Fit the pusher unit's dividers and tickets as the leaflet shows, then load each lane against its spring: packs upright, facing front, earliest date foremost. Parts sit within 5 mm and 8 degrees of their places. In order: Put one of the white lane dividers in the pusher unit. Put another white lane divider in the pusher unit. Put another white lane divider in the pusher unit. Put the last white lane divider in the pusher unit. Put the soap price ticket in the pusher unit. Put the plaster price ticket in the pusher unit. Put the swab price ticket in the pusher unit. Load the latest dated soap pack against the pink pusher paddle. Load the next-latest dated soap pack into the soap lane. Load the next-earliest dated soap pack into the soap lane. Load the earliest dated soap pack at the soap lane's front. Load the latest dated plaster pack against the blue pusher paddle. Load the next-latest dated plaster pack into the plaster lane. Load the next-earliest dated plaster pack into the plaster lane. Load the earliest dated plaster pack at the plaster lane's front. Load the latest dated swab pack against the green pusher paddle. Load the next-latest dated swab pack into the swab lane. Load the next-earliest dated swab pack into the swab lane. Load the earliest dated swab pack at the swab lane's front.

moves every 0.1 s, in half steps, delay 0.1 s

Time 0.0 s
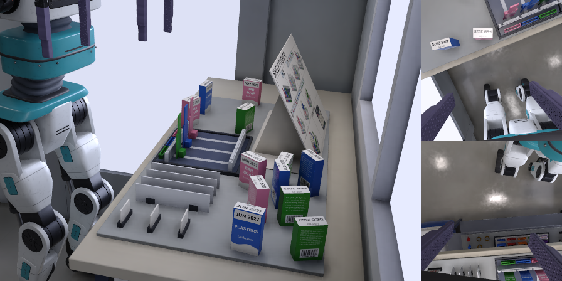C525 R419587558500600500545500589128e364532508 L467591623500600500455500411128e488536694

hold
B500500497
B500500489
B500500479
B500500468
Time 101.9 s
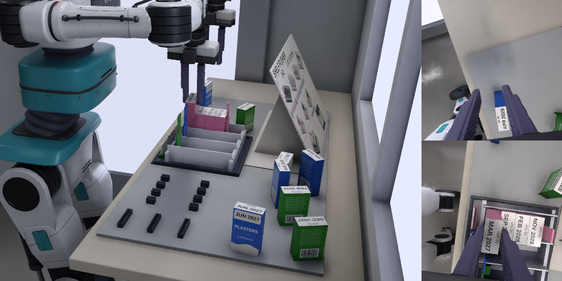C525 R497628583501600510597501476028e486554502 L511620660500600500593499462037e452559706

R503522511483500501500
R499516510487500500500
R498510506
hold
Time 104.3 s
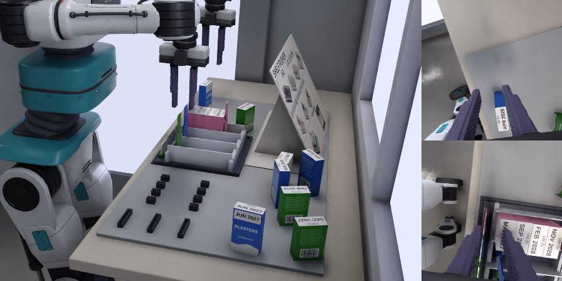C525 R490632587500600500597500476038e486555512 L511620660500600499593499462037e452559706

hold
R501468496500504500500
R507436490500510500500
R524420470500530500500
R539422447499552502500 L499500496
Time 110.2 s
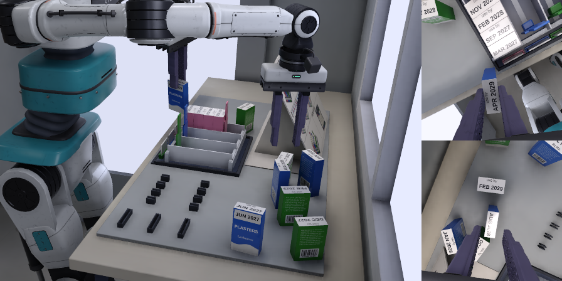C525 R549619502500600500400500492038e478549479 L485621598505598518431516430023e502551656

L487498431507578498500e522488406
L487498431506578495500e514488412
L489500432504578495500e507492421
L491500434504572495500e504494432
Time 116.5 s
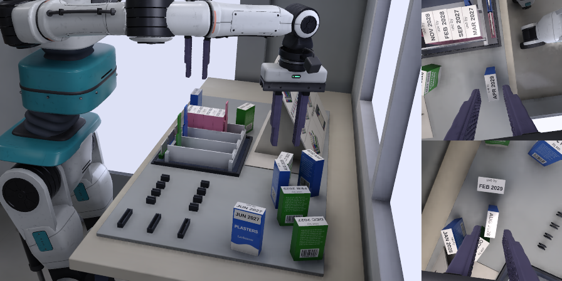C525 R549619502500600500400500492038e478548479 L499621618500600500403500523038e479557691

hold
hold
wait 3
L501498498
hold
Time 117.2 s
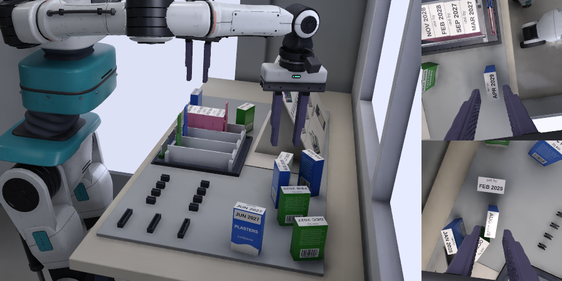C525 R549619502500600500400500492038e478548479 L499623619500600500403500523038e479557691

hold
hold
L500522500
L500544500499498502500
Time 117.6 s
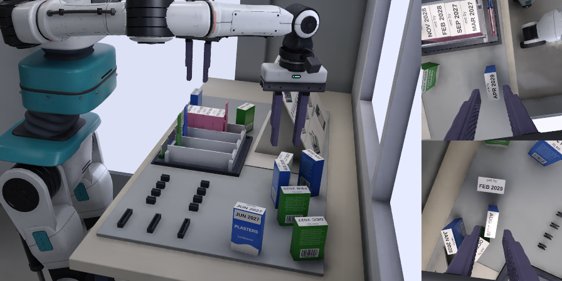C525 R549619502500600500400500492038e478548479 L499623619500600500403500523038e479557691

L500554500
L500554500500500500500
L500548500
L500540500
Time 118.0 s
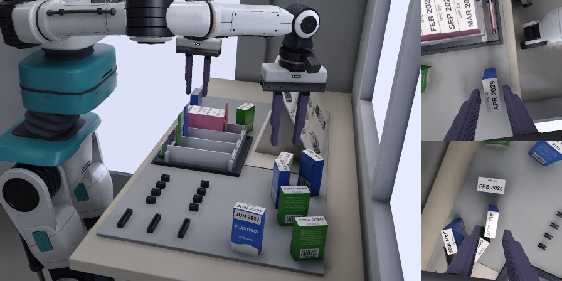C525 R549619502500600500400500492038e478548479 L499635619499600500403499523038e479562691

L500524500
hold
hold
L500498500500500500484
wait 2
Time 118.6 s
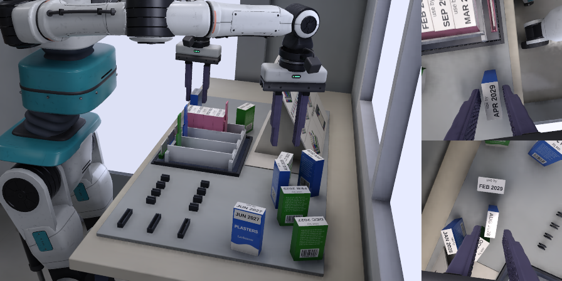C525 R549619502500600500400500492038e478548479 L499639619499600500403499523038e480564691

hold
hold
L500500500500500500497
hold
hold
L500500500500500500496
L500500500500500500508
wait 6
L498472499
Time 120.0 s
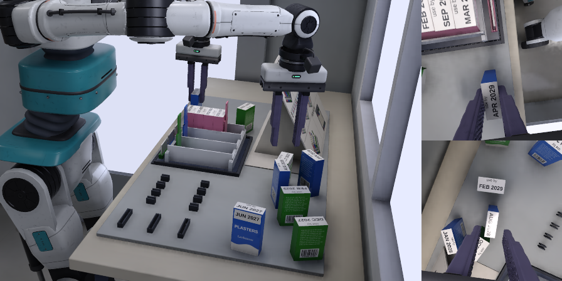C525 R549619502500600500400500492038e478548479 L499639619499600500403499523023e480564691

L495440496e502472501
L487422488501500496500
L474420475502502494500
L461446457502502492500
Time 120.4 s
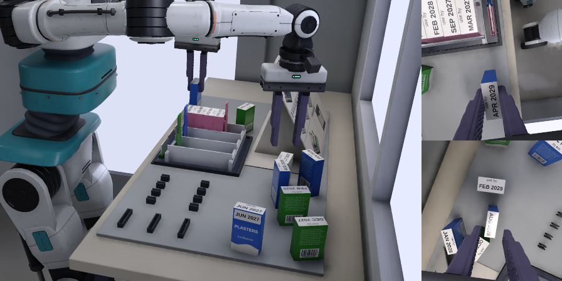C525 R549619502500600500400500492038e478548479 L498628618501600500403501523023e480559691

L453478435505500489500
L455496413506500487500
L462500397504502487500e588474368
L469500390503502484500e577476348
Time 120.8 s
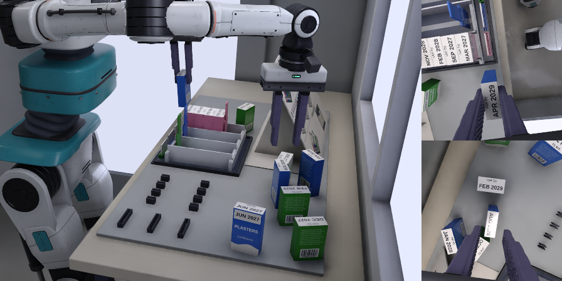C525 R549619502500600500400500492038e478548479 L488621604510599504403509524023e493555676

L473500389503500484500e557482333
L476502392502500486500
L479504404502502488500
L486518435500502492500
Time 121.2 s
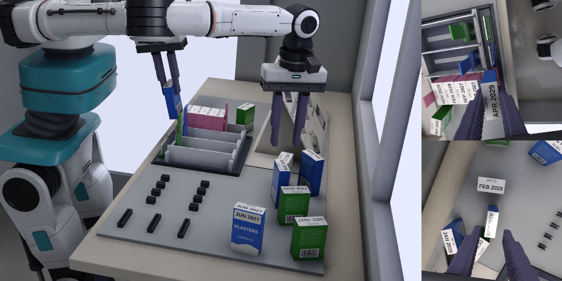C525 R549619502500600500400500492038e478548479 L482621580522597507405519525023e505550640

L493530467499500496500
L497524489499500498500
hold
hold
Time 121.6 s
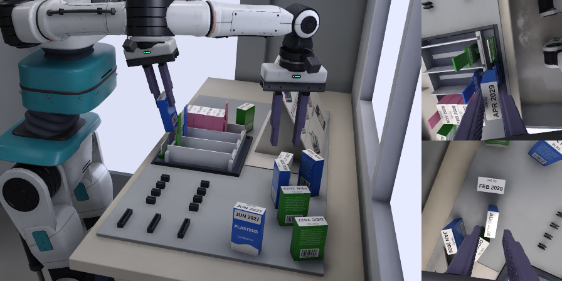C525 R549619502500600500400500492038e478548479 L480626571526596508406524525023e506552626

hold
L518504497502502501500
L536508492
L542506486500502500500
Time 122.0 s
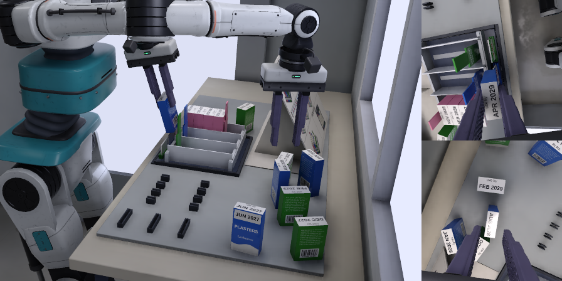C525 R549619502500600500400500492038e478548479 L481626570527596508406524526023e506552626

L539504481
L527506485496500499500
L514516494494500498500
L509528505487502502500
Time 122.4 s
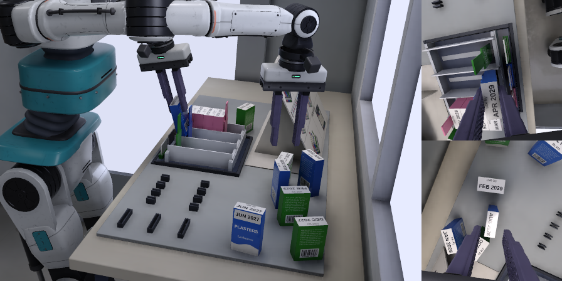C525 R549619502500600500400500492038e478548479 L489628567525596508406523526023e506554629

L509536513479500506500
L509538513484500512500
L510532507493500517500
L513522500501500525500
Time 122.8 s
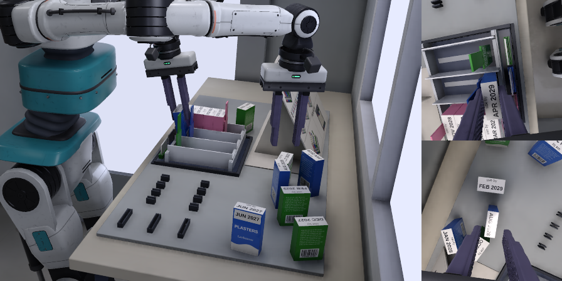C525 R549618503500600500400500492038e478548479 L490636570517598497405518524023e506560642

L511514497505500531500
L507506498504500522500
L502502499502500509500
L500502500
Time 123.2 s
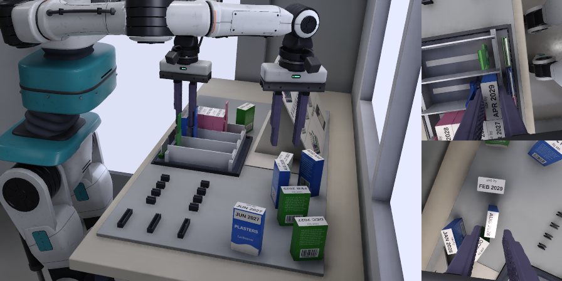C525 R549619502500600500400500492038e478548479 L492638569500600499403500524023e506563643

hold
hold
L500502500502500501510
L500502500502500501506
hold
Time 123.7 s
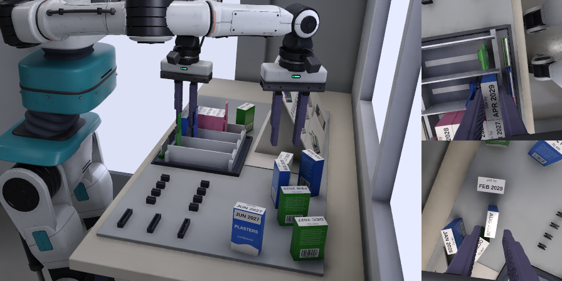C525 R549619502500600500400500492038e478548479 L492638569500600500403500524023e506563643

hold
hold
hold
hold
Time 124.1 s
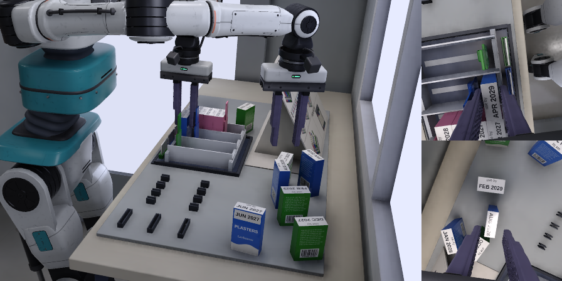C525 R549619502500600500400500492038e478548479 L492638569500600500403500524028e506563643

hold
R502522501
R502544499
R501554498
R501554498
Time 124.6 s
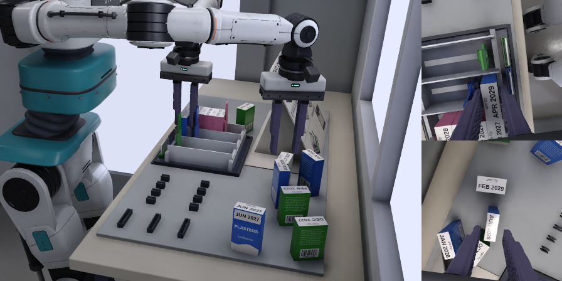C525 R549625502500600500400500492038e478551479 L492638569500600500403500524028e506563643

R500550500
R502540501
R500522500
R500506500
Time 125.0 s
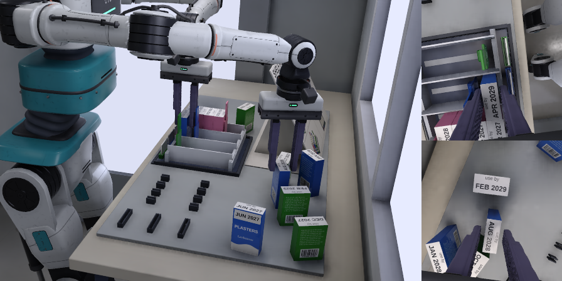C525 R549635502500600500400500492038e479556479 L492638569500600500403500524028e506563643

hold
R500500500500502500484
hold
hold
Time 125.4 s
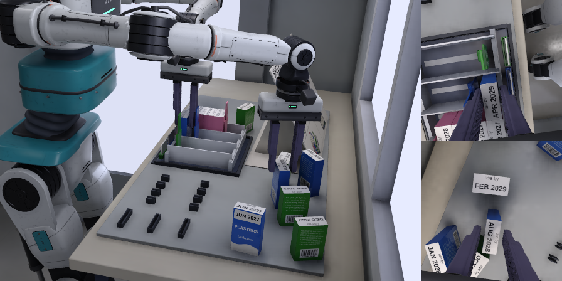C525 R549635502500600500400500493038e479556479 L492638569500600500403500524028e506563643

hold
hold
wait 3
R502470501 L508474507500502500515
R498436501500498500500 L518446518502504501500
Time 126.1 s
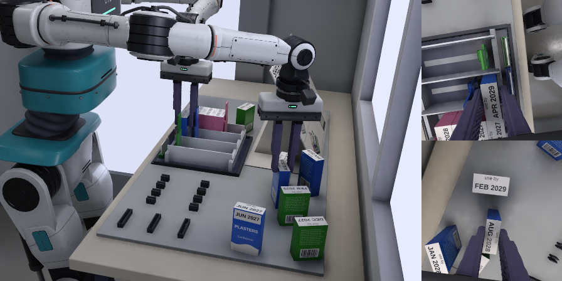C525 R549635502500600500400500493023e479556479 L492638569500600500403500524028e506563643

R482420503500488500500 L537438545506508500500e492456533
R463424505498478499500 L557442567509512497500e487456550
R432452511498460499500 L568448579509514497500e482466559
R406484515498444499500 L565454580509516497500
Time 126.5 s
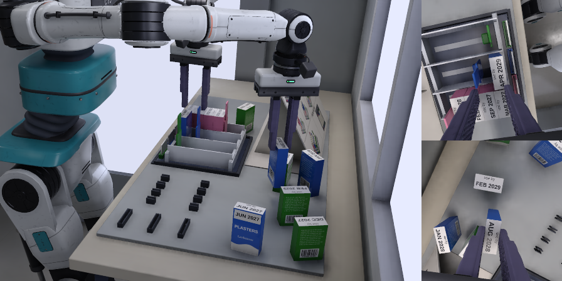C525 R545619503500600499401500484023e475548475 L500626578501600504405500530043e504555651

R387502516498434501500 L567456583512516495500
R380504516498428501500 L571456584512516495500
R379504520498426499500 L572456587512518495500
R377506521498428499500 L574454587512518495500
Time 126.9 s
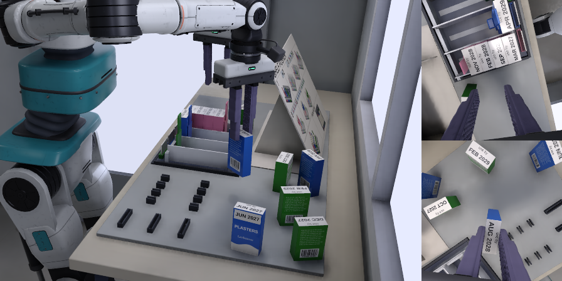C525 R522617507502600497420500440023e463544460 L516616596505599511409500541043e499550663

R377506519498428499500e446498457 L574460585510516495500e476482537
R377506519498426499500e449498462 L573472585511516493500e477486533
R378506524500424500500e454504467 L561504575510516495500e481502530
R382506529500424500500e462506474 L548542556507512496500
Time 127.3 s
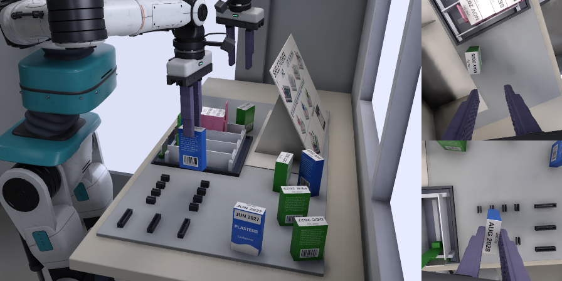C525 R495618512507600497465500406023e450544450 L533608615510598517415500553043e494547672

R401508543500422500500e490504493 L529560534505506497500
R427506561501420498500e521496513 L513558512503504497500
R462506585501420498500e561490541 L505538504
R494506603502420501500e588490568 L502514501
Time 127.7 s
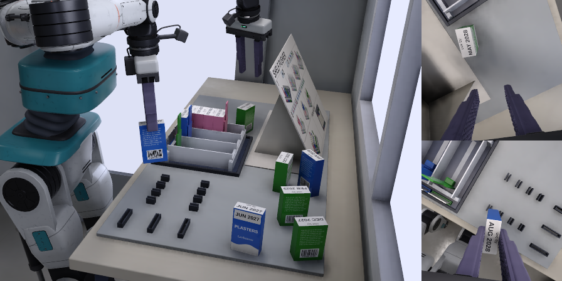C525 R473619521510600502524499403023e448544448 L540618624513597520419499558043e493551675

R519506617502422501500e596496583
R532504621504426499500e587500598
R536504622504428499500 L498500499
R537504620505430497500
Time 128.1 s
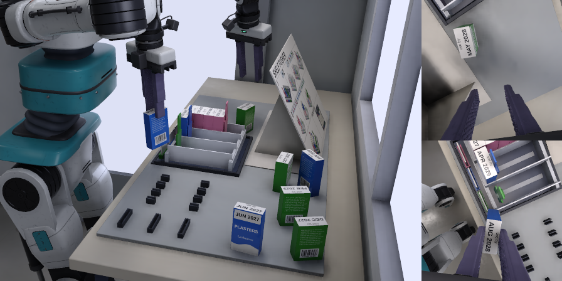C525 R476621546507599508575500434023e468543466 L540620624514597520419499558043e493552675

R530504601507440498500
R524502574504456499500
R515502540502476499500
R506500514502492499500
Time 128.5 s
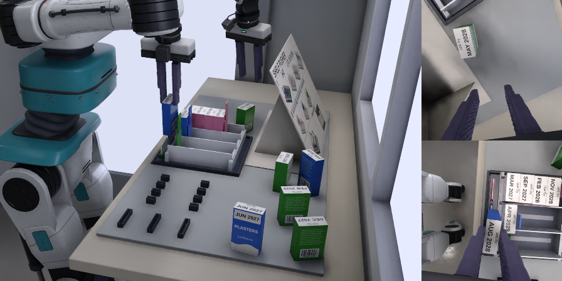C525 R483621569503599512597500475023e480546486 L540620624514597520419499558043e493552675

hold
hold
R521504494
R539506489501502498500
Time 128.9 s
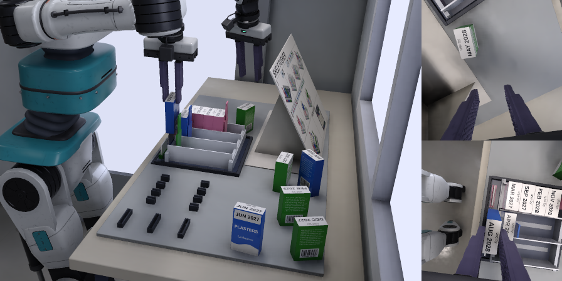C525 R483621569503599513597500477023e480546486 L540620624514597520419499558043e493552675

R544506484
R543504482
R529510486498502499500
R514518496494502500500
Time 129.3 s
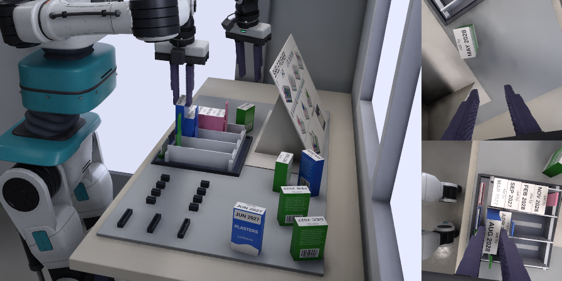C525 R492622567503599514597500477023e479548483 L540620624514597520419499558043e493552675

R508524509487500500500
R506524516483500501500
R501522517483500501500
R497518511487500500500
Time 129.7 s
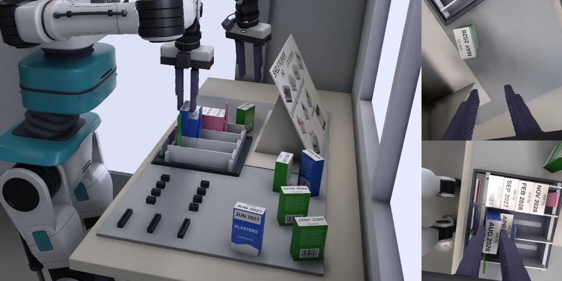C525 R493627568501600506597500476023e482549490 L540620624514597520419499558043e493552675

R498508506
R499502502
R502500501
R502500501500500500500
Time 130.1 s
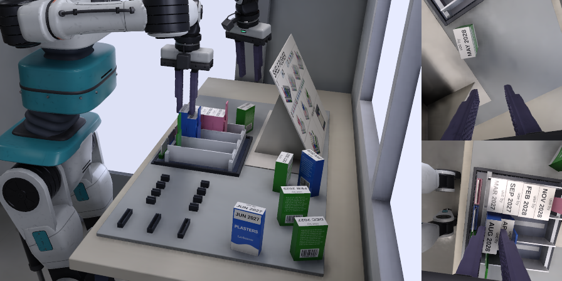C525 R493629569501600500597499477023e484549496 L540620624514597520419499558043e493552675

hold
hold
R502500501500500500511
hold
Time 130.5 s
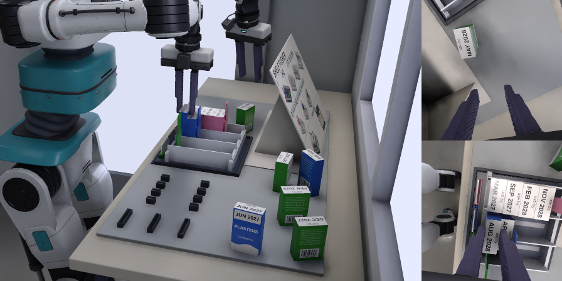C525 R493629569500600500597500477023e484550496 L540620624514597520419499558043e493552675

hold
hold
R500496500
R498476499
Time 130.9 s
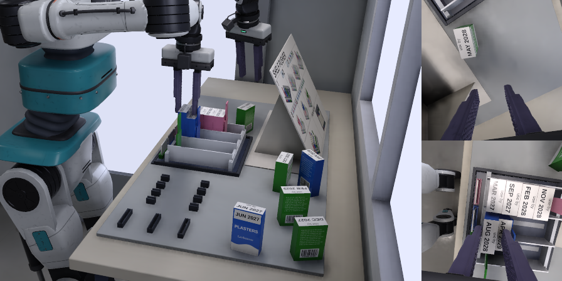C525 R493629569500600500597500476034e484550496 L540620624514597520419499558043e493552675

R496456501
R475464505e496472501
R458486508
R469504507
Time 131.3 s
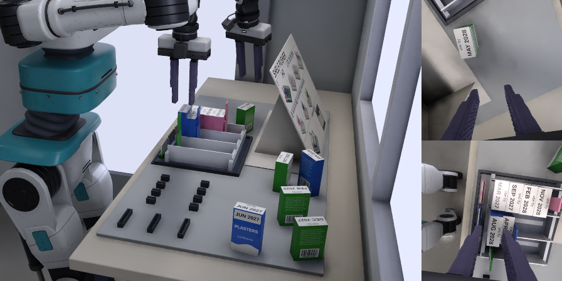C525 R489622570501600500597499476034e483545496 L540620624514597520419499558043e493552675

R489518503
R498530499
R500536500
R500528500
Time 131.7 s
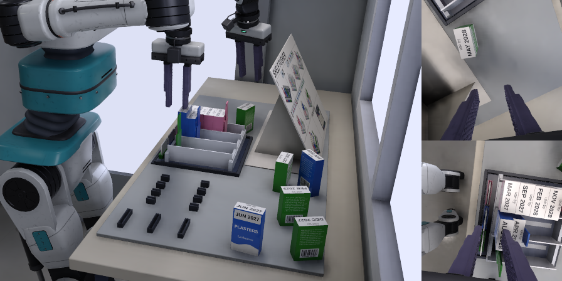C525 R487628571500600500597500477034e484547497 L540620624514597520419499558043e493552675

R500518500
hold
hold
R502472492499506502500
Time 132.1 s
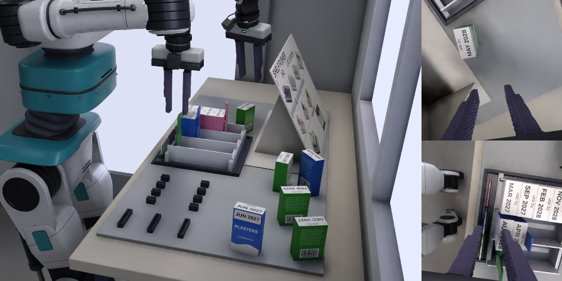C525 R487630571501600500597499477034e484548497 L540620624514597520419499558043e493552675

R506446479501514502507
R518446447501530502500
R530462415501550502500
R538480396501562502500
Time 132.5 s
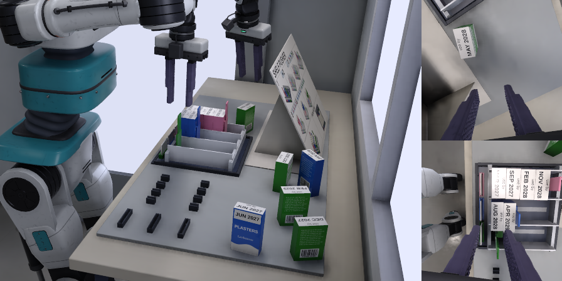C525 R489620562499600501591501460041e481544490 L540620624514597520419499558043e493552675

R541494387503568505500
R543500386503572505500
R549500387501574502500e445504421
R560500397501576502500e452500439
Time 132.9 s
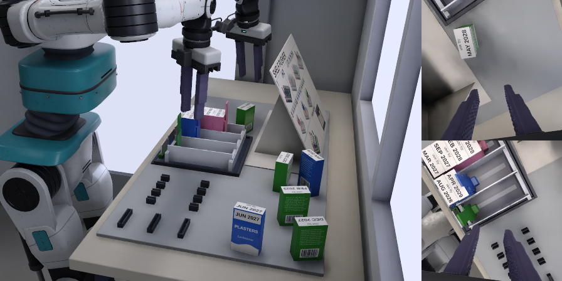C525 R500619534498600505551505414041e467545464 L540620624514597520419499558043e493552675

R572500409503580503500e463502457
R583500425504580501500
R593500441504580499500
R603500458502580499500
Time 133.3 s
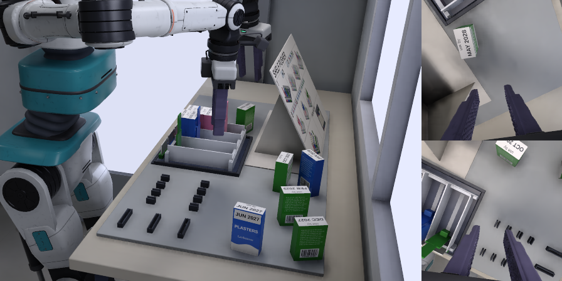C525 R515619518500600509499509400041e462546459 L540620624514597520419499558043e493552675

R613500474502578499500
R621500493503578497500
R625500507502576494500
R623500514502570494500
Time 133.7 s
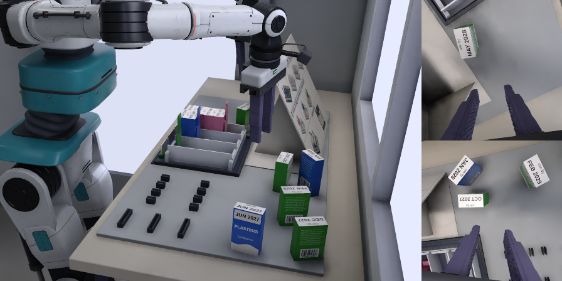C525 R540619512506599511442512420041e469547466 L540620624514597520419499558043e493552675

R618500519502564494500
R599500519500552494500
R576500519499540496500
R547500512499522496500
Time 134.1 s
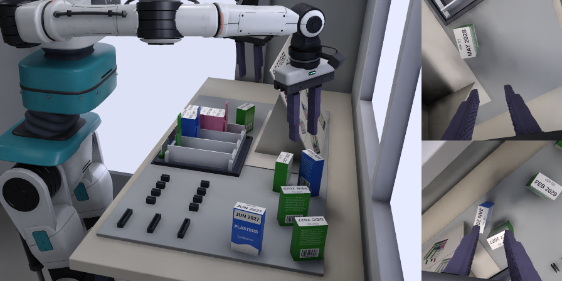C525 R563619514512599507412514454041e481551487 L540620624514597520419499558043e493552675

R516500509499506498500
hold
hold
R501500502
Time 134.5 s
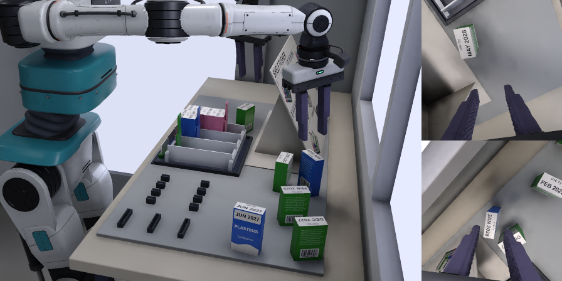C525 R567619515514599506410515460041e484552496 L540620624514597520419499558043e493552675

R501500502501500498500
R501508502
R503528503
R507546504500498500500
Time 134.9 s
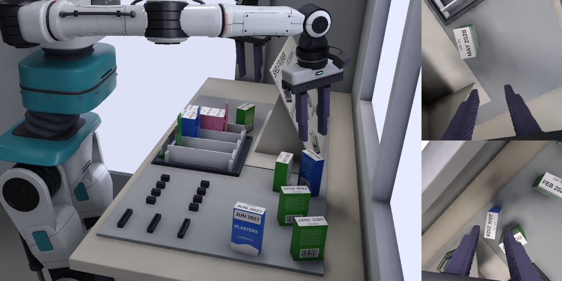C525 R567620516515599506410516460041e484552495 L540620624514597520419499558043e493552675

R509556505
R509554505
R507548504
R505536504
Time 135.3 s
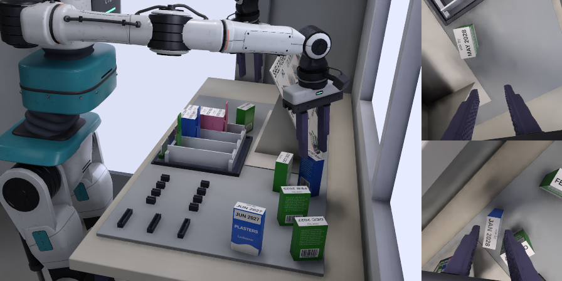C525 R569632517514599507410516459041e485559499 L540620624514597520419499558043e493552675

hold
hold
R501498498
R501500498500500500481
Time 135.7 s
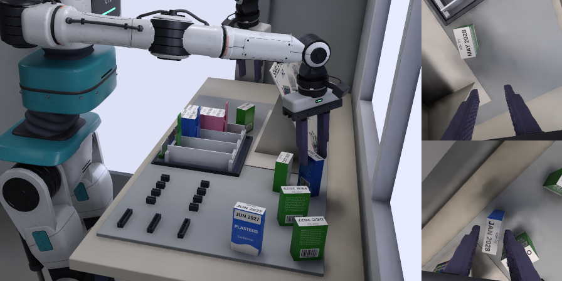C525 R570635517515599506410516459041e486562502 L540620624514597520419499558043e493552675

hold
hold
hold
hold
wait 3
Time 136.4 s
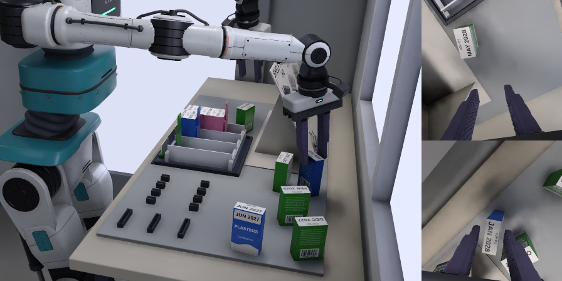C525 R570635517515599506410516459033e486562502 L540620624514597520419499558043e493552675

R500500500500500500495
hold
hold
hold
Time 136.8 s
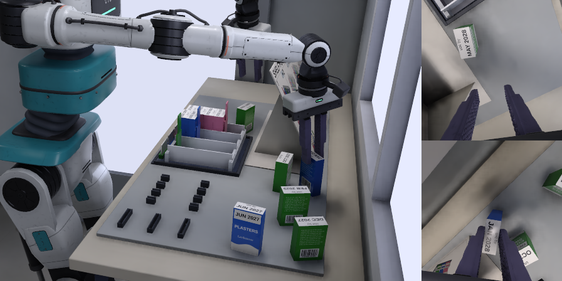C525 R570635517514599506410516459024e486562502 L540620624514597520419499558043e493552675

R496470499
R490434497
R486402492500500500496
R481388492502500501508
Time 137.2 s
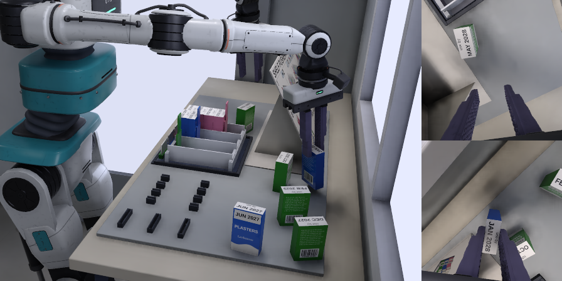C525 R569628517515599506410516459023e485557498 L540620624514597520419499558043e493552675

R474396496502494501500
R462418501499486502500
R441458507498472501500e472458441
R420492515498458501500
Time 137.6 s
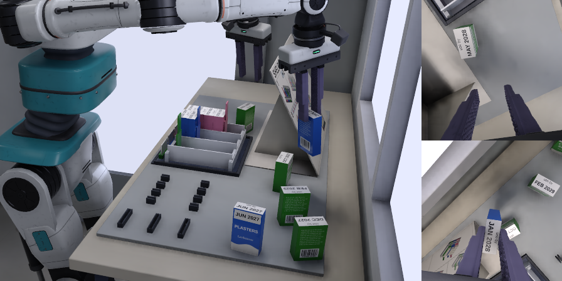C525 R561604516515599507414516452023e479542485 L540620624514597520419499558043e493552675

R402510520498448501500
R388516525496440501500
R379520528496434501500
R377520527495430503500
